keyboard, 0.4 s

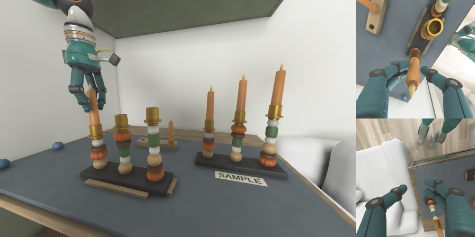R 254 -49 56, 1 100 0, -91 1 42, 34, tips 0 -26 146, 12 25 147, -12 25 147. L -234 26 321, 0 100 3, 15 3 -99, 22, tips 0 19 145, 12 -20 146, -12 -19 146. Base. Head 46 11. Camera 245, 0 19 98, 100 0 0

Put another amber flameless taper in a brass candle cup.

R> x1 L> d3 r1 z4 thumb 0 3 0 middle 0 -1 0
